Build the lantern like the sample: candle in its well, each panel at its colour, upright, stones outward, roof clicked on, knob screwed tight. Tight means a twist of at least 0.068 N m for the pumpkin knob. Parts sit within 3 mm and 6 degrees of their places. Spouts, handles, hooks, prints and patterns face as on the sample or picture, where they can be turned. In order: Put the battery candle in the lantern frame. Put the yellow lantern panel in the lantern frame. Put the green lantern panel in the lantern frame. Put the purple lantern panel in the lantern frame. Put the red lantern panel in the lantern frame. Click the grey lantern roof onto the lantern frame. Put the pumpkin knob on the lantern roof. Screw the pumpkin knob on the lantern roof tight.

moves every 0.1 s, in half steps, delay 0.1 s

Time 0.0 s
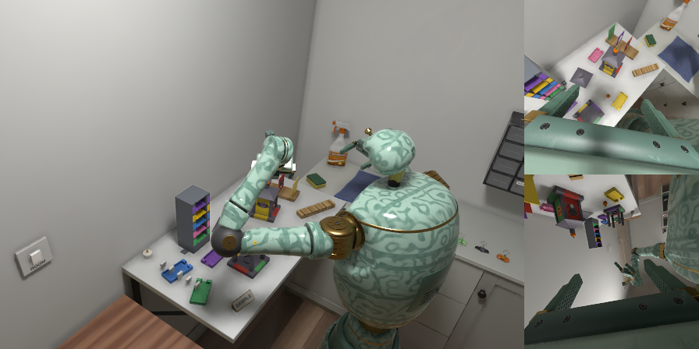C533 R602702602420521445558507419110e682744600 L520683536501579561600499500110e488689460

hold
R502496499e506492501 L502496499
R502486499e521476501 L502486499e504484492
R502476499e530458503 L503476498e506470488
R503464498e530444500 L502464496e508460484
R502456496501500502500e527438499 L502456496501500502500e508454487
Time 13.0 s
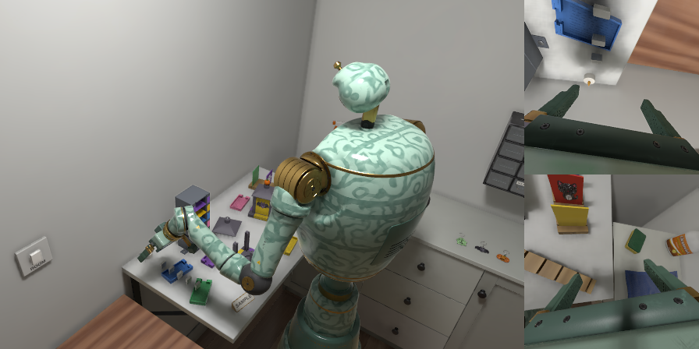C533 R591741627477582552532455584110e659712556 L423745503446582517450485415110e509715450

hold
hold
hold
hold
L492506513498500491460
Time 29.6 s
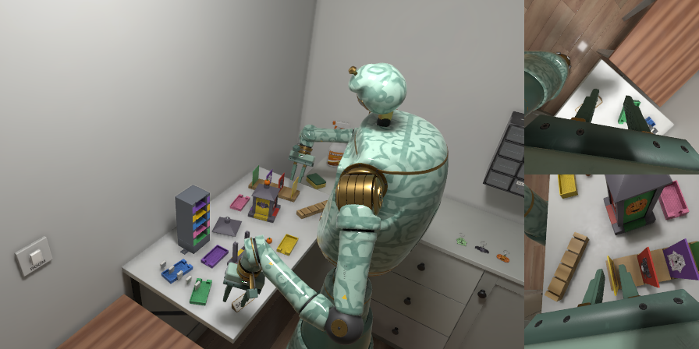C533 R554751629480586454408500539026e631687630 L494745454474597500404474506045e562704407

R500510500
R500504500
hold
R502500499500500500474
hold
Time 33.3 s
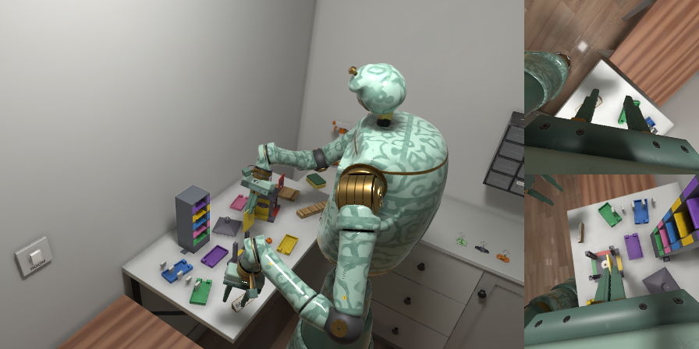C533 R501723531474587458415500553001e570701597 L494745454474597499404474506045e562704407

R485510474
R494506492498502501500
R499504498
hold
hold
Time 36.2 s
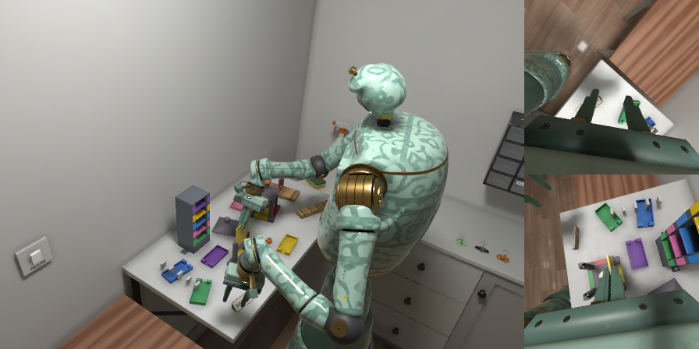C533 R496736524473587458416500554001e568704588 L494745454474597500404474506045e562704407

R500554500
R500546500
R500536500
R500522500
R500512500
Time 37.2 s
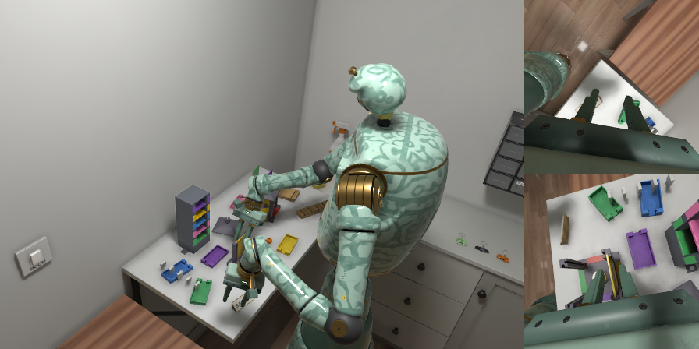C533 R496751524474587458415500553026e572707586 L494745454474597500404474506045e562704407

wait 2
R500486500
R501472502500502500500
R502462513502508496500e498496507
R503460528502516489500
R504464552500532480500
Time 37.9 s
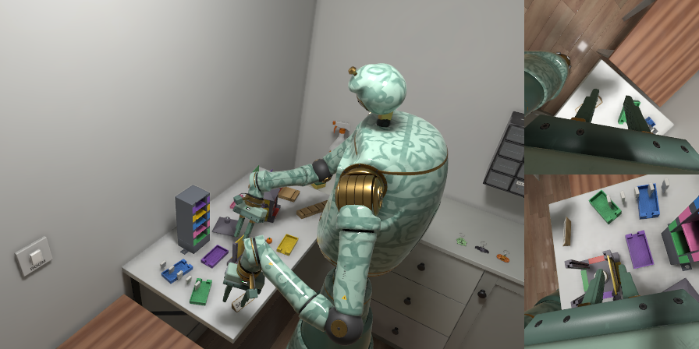C533 R496746525473587459417501556026e572706587 L494745454474597500404474506045e562704407

R508472577502546473500
R511482597505560466500
R512488609506570465500
R513490613509576466500
R513488616510578467500
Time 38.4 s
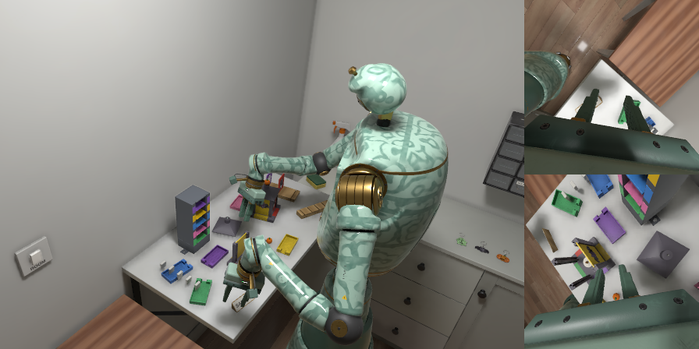C533 R499739547480594473453515587026e571703595 L494745454474597500404474506045e562704407

R513490616511578472500e500476540
R512488619515580476500e502476539
R513490616517580479500
R513492616519580483500
R512496619520580487500
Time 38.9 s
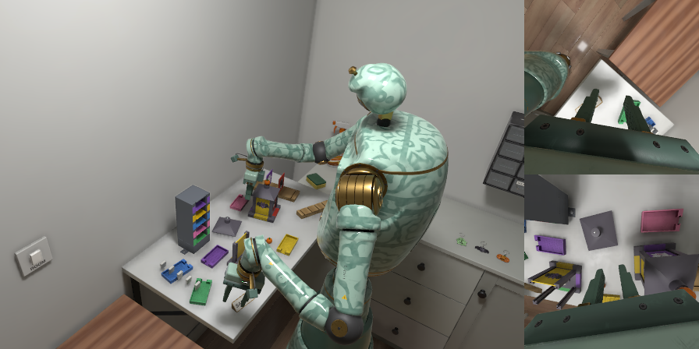C533 R502736578492600495526507596026e572696607 L494745454474597500404474506045e562704407

R513498616521580491500
R513502616524580495500
R513506616526580498500e503486518
R513510616528580501500
R514514615529578505500
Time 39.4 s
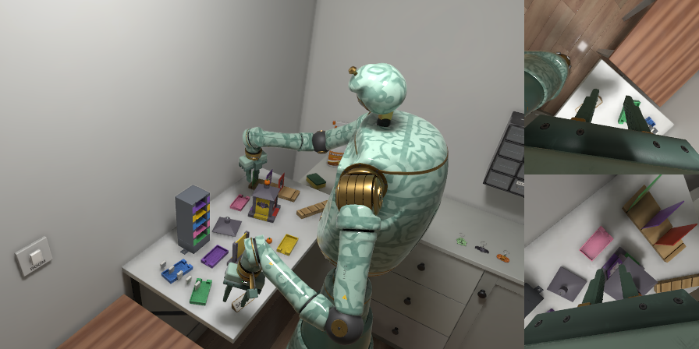C533 R505736609504598518584487552026e572690615 L494745454474597500404474506045e562704407

R513514616533576510500
R512514612534572512500
R509516601534566515500
R508518587529556515500
R507518565522540513500
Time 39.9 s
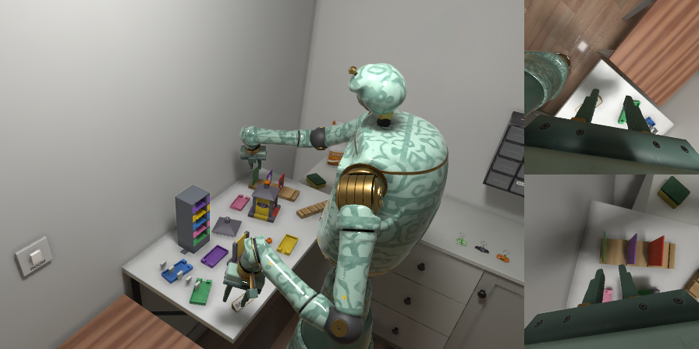C533 R508740640517591539598490482026e571687617 L494745454474597500404474506045e562704407

R504516542516526508500
R502512519509512506500
R499508506
R500506500
hold
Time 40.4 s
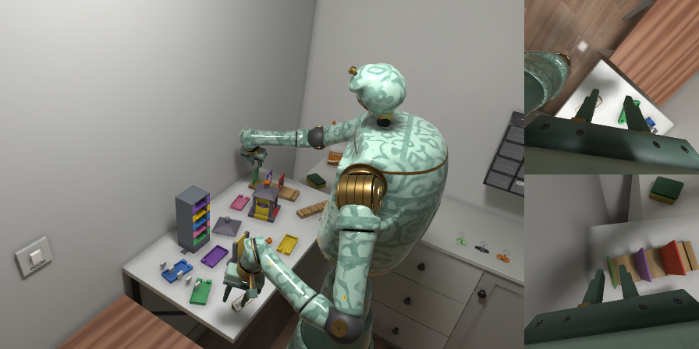C533 R509744650520586546591500460026e569686616 L494745454474597500404474506045e562704407

hold
hold
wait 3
R500508503
R499518506
R501526504
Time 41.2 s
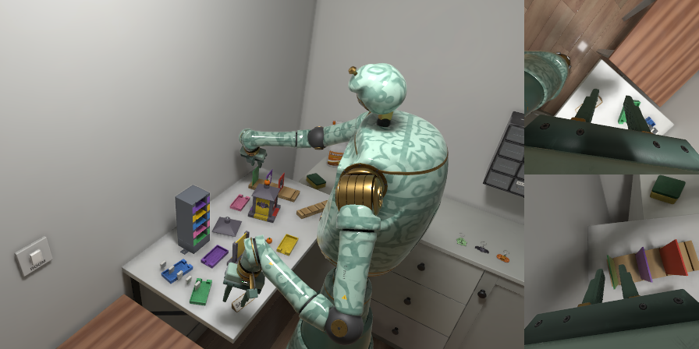C533 R509745650520586546592500460026e569686616 L494745454474597500404474506045e562704407

R500530503
R501526502
R500516500
R500508500
R500504500
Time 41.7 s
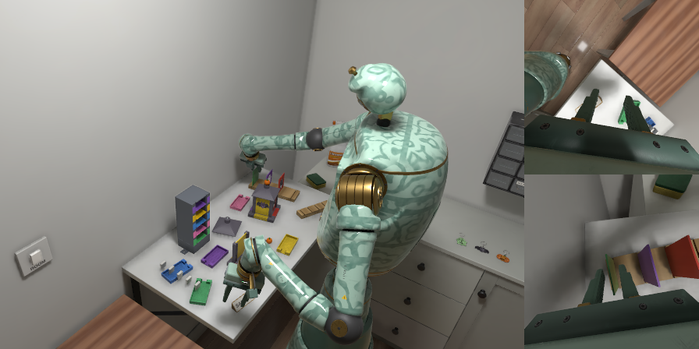C533 R509752651520586546592500460026e568687614 L494745454474597500404474506045e562704407

hold
hold
R502498499499498498474
hold
R500500500500500500500
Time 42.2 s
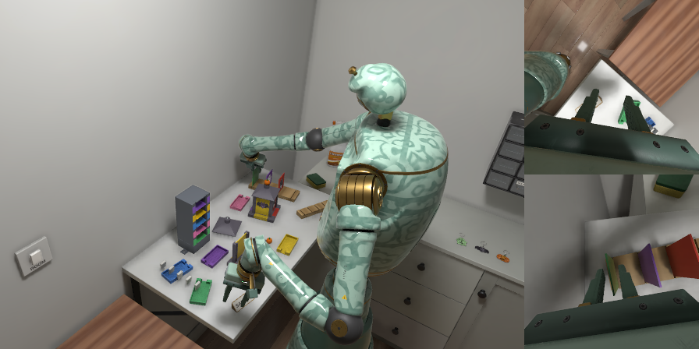C533 R509752651520586546592500461011e567687614 L494745454474597500404474506045e562704407

hold
hold
hold
R500490500
R500478500
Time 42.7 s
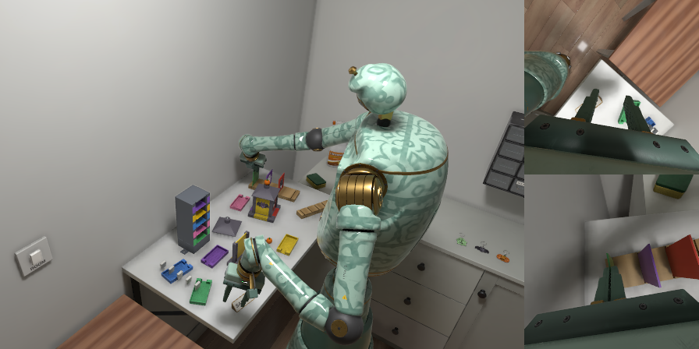C533 R509752651520587546592500461001e567686613 L494745454474597500404474506045e562704407

R501466494497496500500
R502456486496492498500
R502444473492484496500e520496523
R503432458487476492500
R505424444483468491500
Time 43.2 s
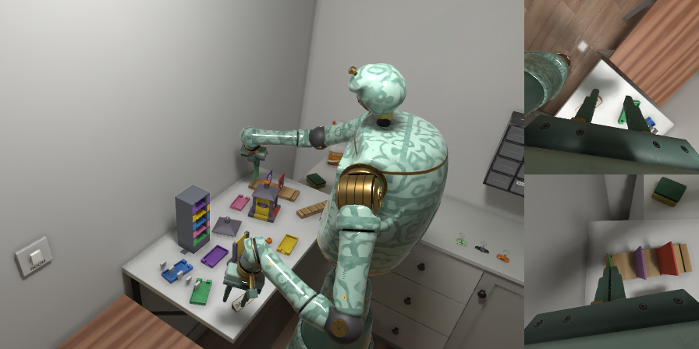C533 R509741647518588543595496469001e571686617 L494745454474597500404474506045e562704407

R504418432479460489500
R503418428479456489500e503476520
R503416425479454489500e499446538
R503418422477452490500e495424546
R504426416477450490500e491418542
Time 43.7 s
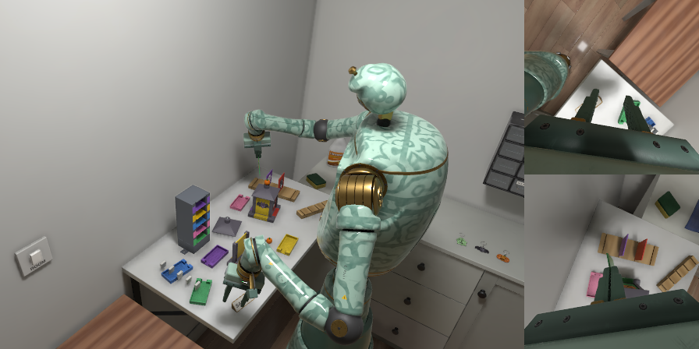C533 R510719628511594532599485509001e574681624 L494745454474597500404474506045e562704407

R505434408477444493500e489422531
R505446401475440494500e486436518
R504464394474434495500e488466504
R506480390473430498500e486500491
R505498388477428503500e486532478
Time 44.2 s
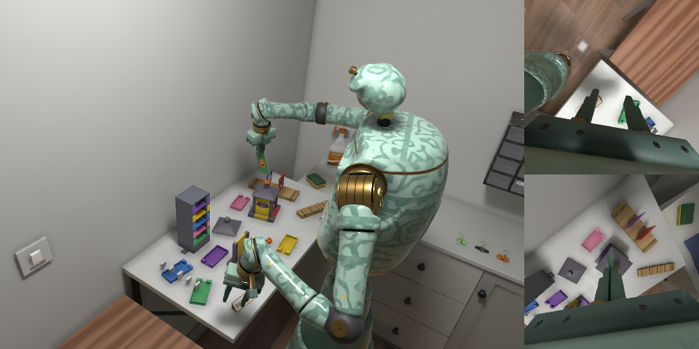C533 R511705603503599516577488562001e571664630 L494745454474597500404474506045e562704408

R503512385478426504500e486552468
R502520388479428509500e489564458
R504526386481428512500e492574450
R504526389484428515500e495578441
R505526388485428517500e499580433
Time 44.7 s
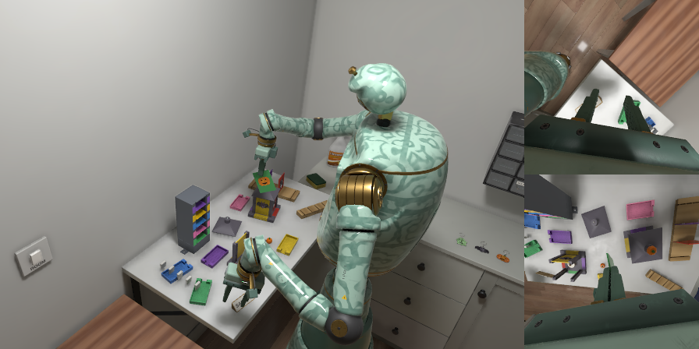C533 R512710572492600494520507598001e568678621 L494745454474597499404474506045e562704407

R506526390486430521500e505582424
R505526388488430524500e513582415
R504526389491430527500
R504526389491430532500
R505526391493434533500
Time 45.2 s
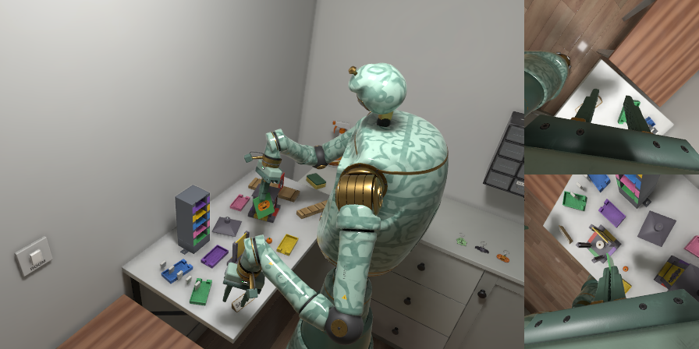C533 R513717542482595474454515587001e569699600 L494745454474597499404474506045e562704408

R504524399494440532500e533550417
R504522416496450528500
R503520438498462524500
R502514463499478516500
R502510483499490508500
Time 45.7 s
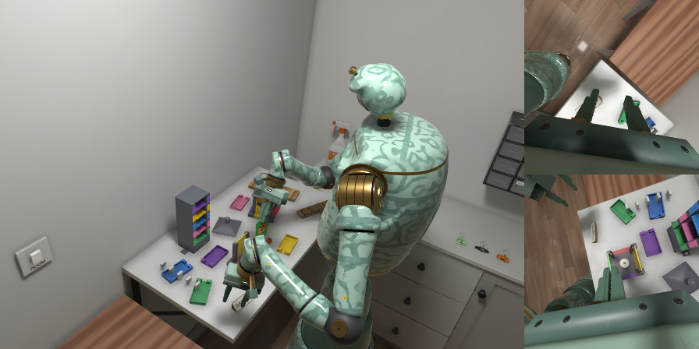C533 R514723520474588460417502556001e576710581 L494745454474597500404474506045e562704407

R501506494500496503500
hold
hold
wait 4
R500500500
R499502498
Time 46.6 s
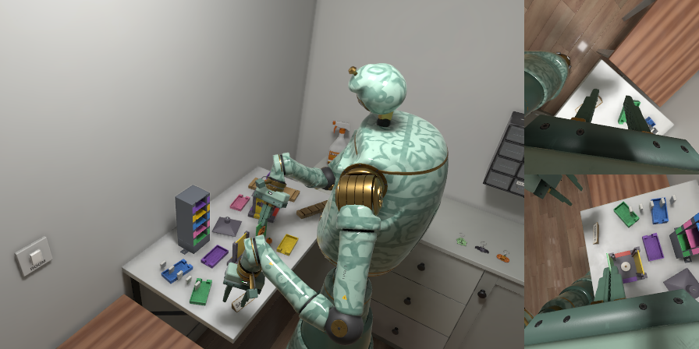C533 R514724518474587459416500554001e577711580 L494745454474597500404474506045e562704407

R498504494
R497506492500498500500
R497506492
R497504492
R497504492
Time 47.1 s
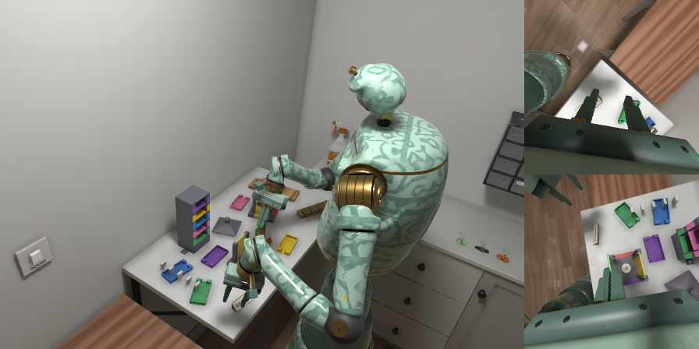C533 R513725517474587459415500553001e577711579 L494745454474597500404474506045e562704407

R497506492
R499508496
R499508498
R500510500
R500510500
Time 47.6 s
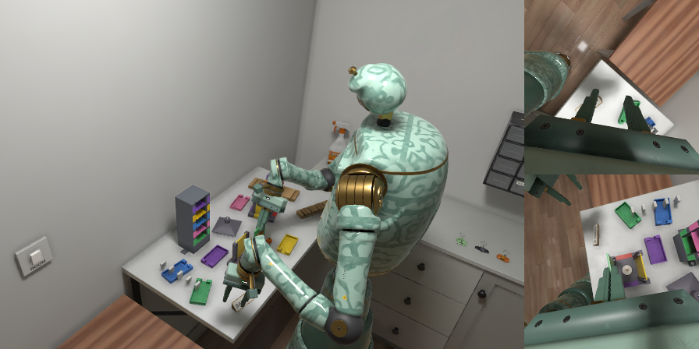C533 R512727515474587459415500553001e577711578 L494745454474597500404474506045e562704407

R501508502
R501506502
R500504500
R500502500
hold
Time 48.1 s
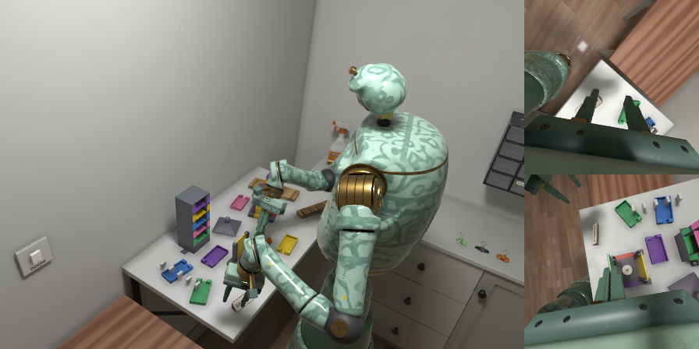C533 R512729515474587458415500553001e578712578 L494745454474597500404474506045e562704407

hold
R500514500
R500530500e516508495
R501542502e522512496
R501550502e522510499
R501556502e521508501
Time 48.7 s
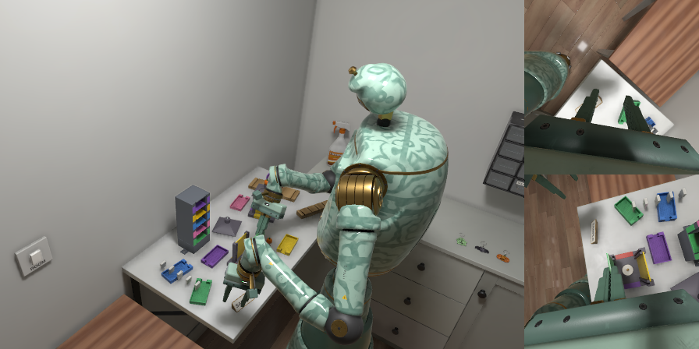C533 R512735515474587458415500553001e581713577 L494745454474597500404474506045e562704407

R498556501e518508501
R500548500e514506499
R500536500e510504500
R501522502e507502500
R501512502
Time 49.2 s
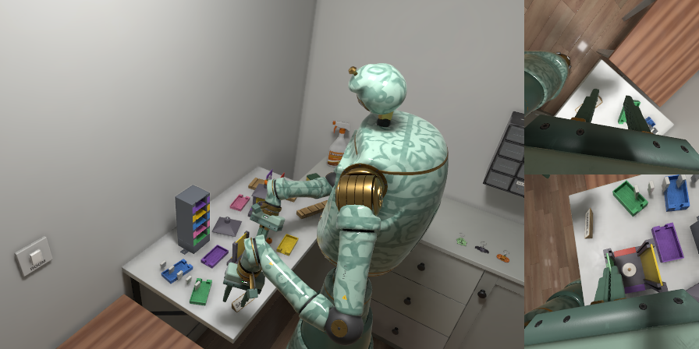C533 R512748515474587458415500553001e585715577 L494745454474597500404474506045e562704407

hold
R500502500500500500525
hold
hold
hold
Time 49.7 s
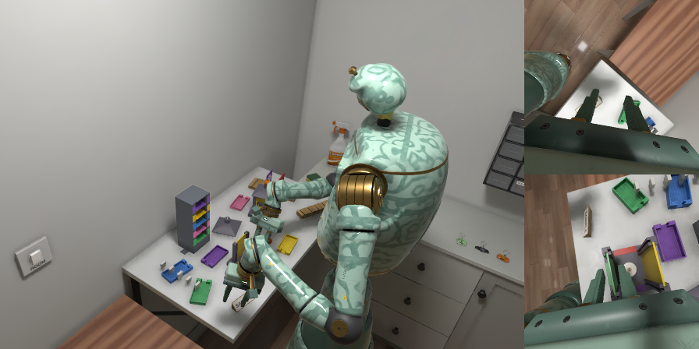C533 R512750515474587458415500553026e586715577 L494745454474597500404474506045e562704407

hold
hold
R500486500
R501472502
R501462512
R503458528503498498500
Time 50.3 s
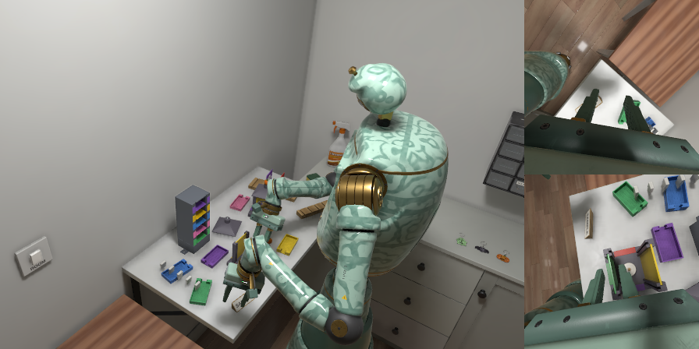C533 R512746516474587458415500553026e585715577 L494745454474597500404474506045e562704407

R506458551505498496500
R507464572508498497500
R509468594509498496500
R510472606511496494500e502482566
R511474610512496493500e505478569
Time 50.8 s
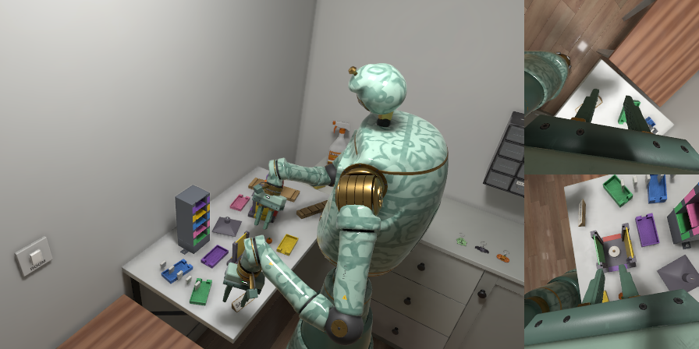C533 R514736534477590463414499552026e584712588 L494745454474597500404474506045e562704407

R512474612512496493500e506472574
R512474612512496493500e507466575
R510474613512496493500e510462573
R510474613511496494500e512460569
R513474613511496494500e516458568
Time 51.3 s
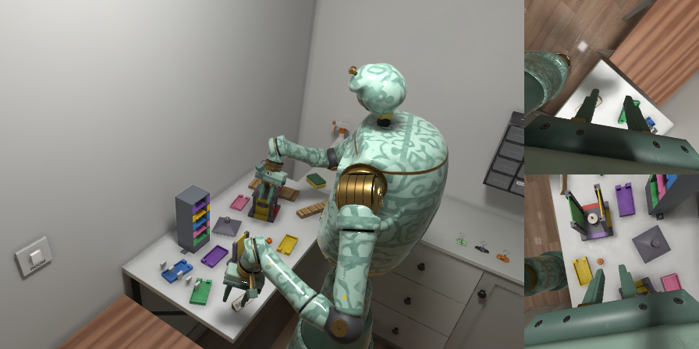C533 R517729563483595473412499548026e586704607 L494745454474597500404474506045e562704407

R512476612512498493500e517458562
R510478613512498493500e517458555
R512486612512496493500e521464547
R511492610511496494500e522470539
R512504612511496494500e523478527
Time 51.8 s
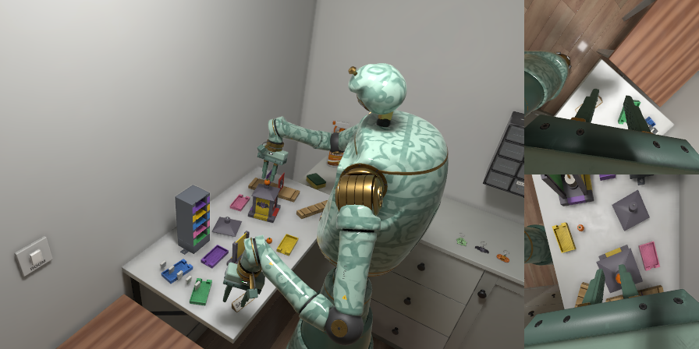C533 R520724594490598482411499545026e591694623 L494745454474597500404474506045e562704407

R512518609512496493500e522486519
R513532606512498493500e519496508
R510540603512498496500e516504501
R510546603512496496500e509508496
R511550600511496494500
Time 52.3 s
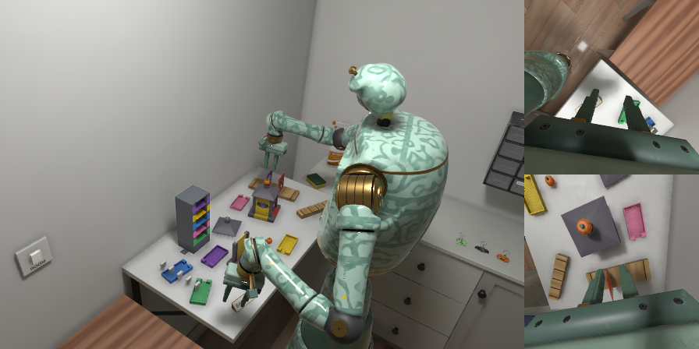C533 R523731623495600492409499542026e596691627 L494745454474597500404474506045e562704407

R509550591511498494500
R508546580512498496500
R506540558
R503532538506500498500
R502520519
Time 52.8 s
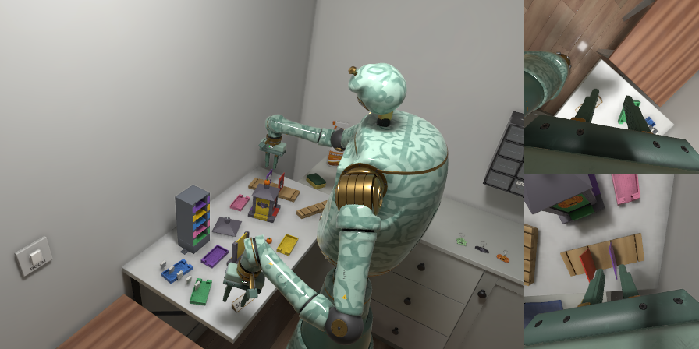C533 R525743643500600498408500540026e595692626 L494745454474597500404474506045e562704408

R499510506
R500506500
hold
hold
hold
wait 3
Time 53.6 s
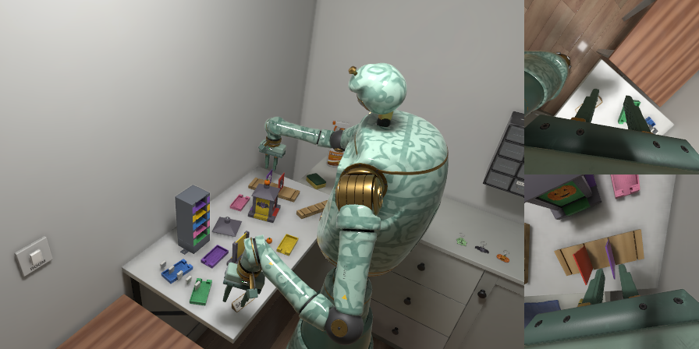C533 R525746645500600500408500540026e595692625 L494745454474597500404474506045e562704408

R496508495500498500500
R494518492
R496530491
R497534492
R498528497
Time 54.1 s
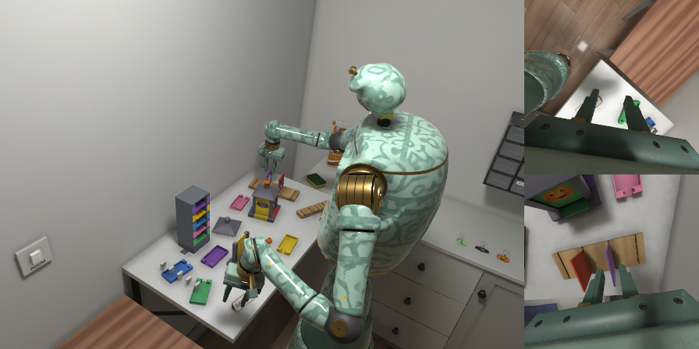C533 R524750643500600500408500539026e594693624 L494745454474597500404474506045e562704408

R500518500
R500510500
R500504500
R500500500
hold
R500500500501500502474
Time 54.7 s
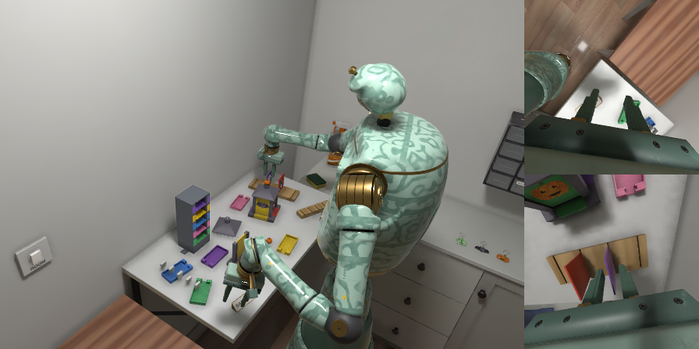C533 R524754643500600500408500539026e593695622 L494745454474597500404474506045e562704408

hold
hold
hold
hold
hold
R502490499
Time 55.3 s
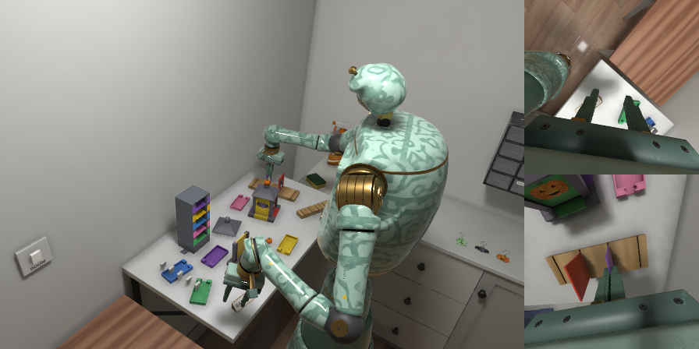C533 R524754643500600500408500539001e593695622 L494745454474597500404474506045e562704408

R502478499
R501468494500498500500
R499458488500496500500
R499446478499492498500
R497436467499488498500e499490508
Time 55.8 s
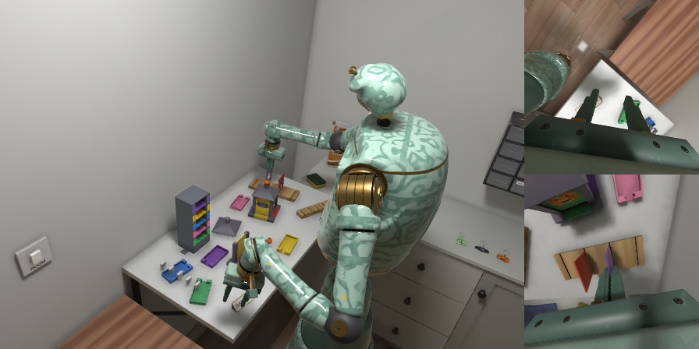C533 R524746642500600500407499537001e594693624 L494745454474597499404474506045e562704408

R495426454500484500500
R493418445500480500500
R494414439499478498500
R496414438499478498500
R493416438499478498500
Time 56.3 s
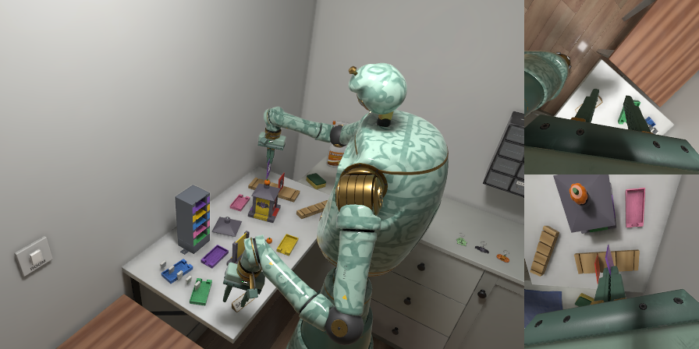C533 R522726628500600501402499521001e593688628 L494745454474597499404474506045e562704408

R493420435499478498500
R491432426499474498500e467446520
R492448420499472498500
R491466412499468498500
R488482401497466500500e453480488
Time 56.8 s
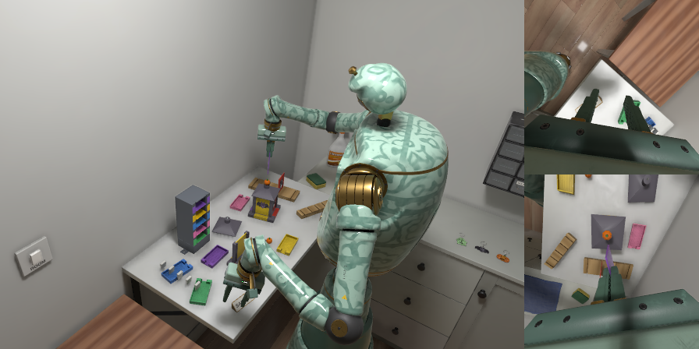C533 R520708609500600501400500498001e586675633 L494745454474597499404474506045e562704408

R488496398497466500500
R488504398499464498500
R488510396500462500500
R488516398500464500500e447510457
R488524398500464500500e448514452
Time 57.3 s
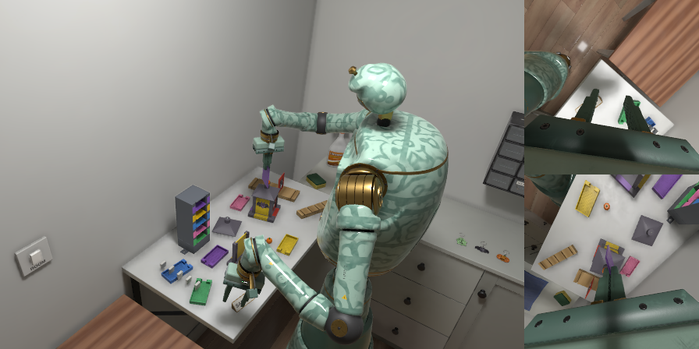C533 R517709582500600501406501465001e572674626 L494745454474597499404474506045e562704408

R487528400498464501500e451524442
R489530400498466501500e456534433
R491530402499466498500e461534426
R488528401500464500500e461524426
R488530401498466501500e463516428
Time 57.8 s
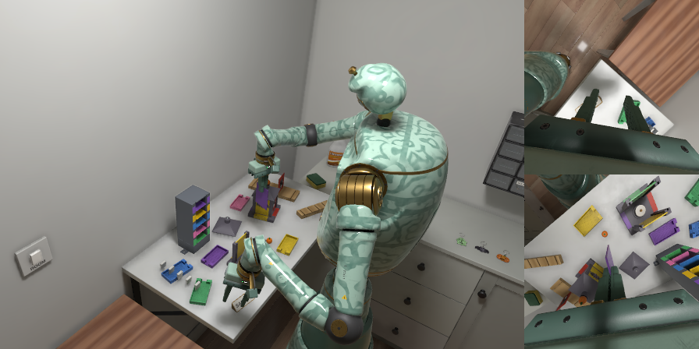C533 R513716555501600501423501436001e559680610 L494745454474597499404474506045e562704408

R489530406498468501500e471520426
R489530410498468501500e479526420
R491526426500474500500e488526431
R496522445500480500500e494522446
R497514470498488501500
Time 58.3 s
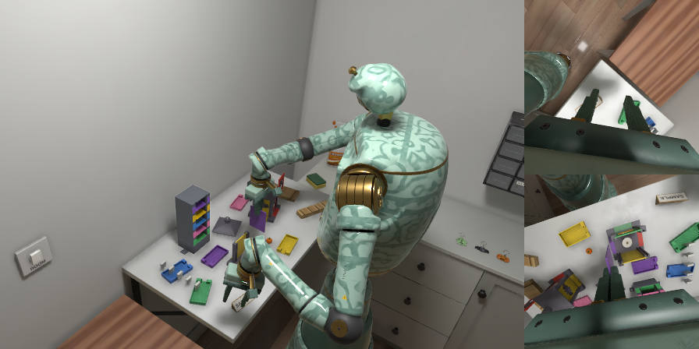C533 R511724533501600501442501418001e551686590 L494745454474597499404474506045e562704408

R498508487
hold
R502502499
R502500499500498500500
R500500500
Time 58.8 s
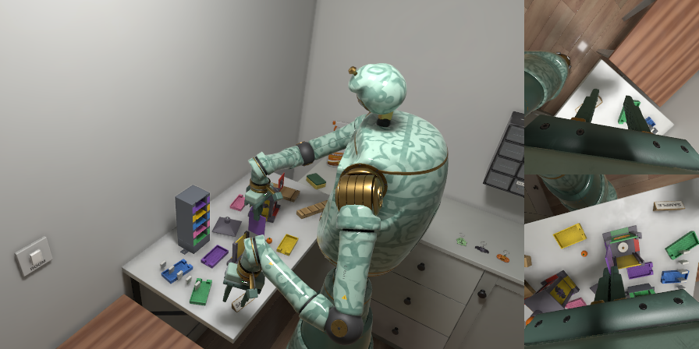C533 R510726529501600500447501415001e552688585 L494745454474597500404474506045e562704407

hold
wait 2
R500500500
R500504500
R498508501501502502500
R497508502
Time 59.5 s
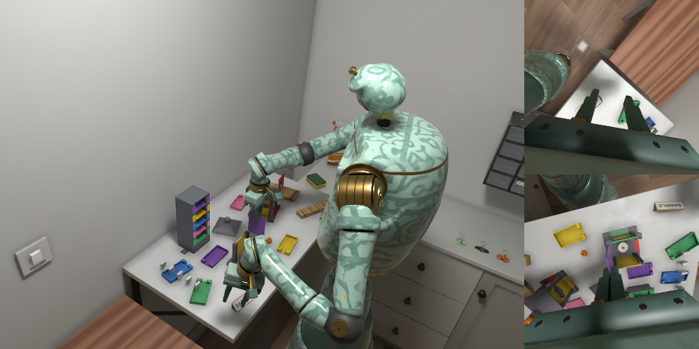C533 R510726529501600500448501415001e552688585 L494745454474597500404474506045e562704407

R498510501
R500510500
R501510502
R501510502
R500510500
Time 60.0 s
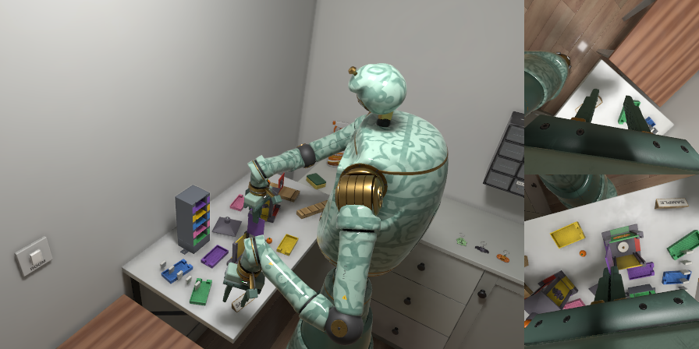C533 R510729529500600501447501415001e553690584 L494745454474597500404474506045e562704407

R500508500
hold
hold
R500500500
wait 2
R501514502
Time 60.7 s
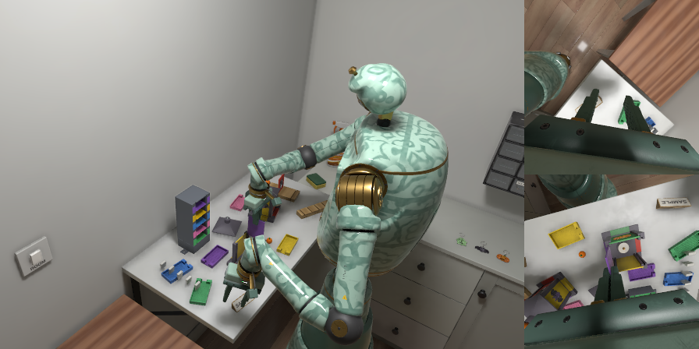C533 R510731529501600501447501415001e554691584 L494745454474597500404474506045e562704407

R501530502
R498544501
R498552501e523530485
R501556502e525530483
R500554500
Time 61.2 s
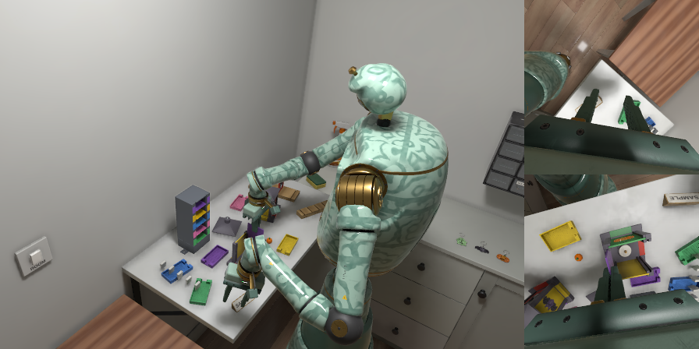C533 R510742529501600501447501415001e557696582 L494745454474597500404474506045e562704407

R500544500
R500536500
R500522500
R500510500
R500504500
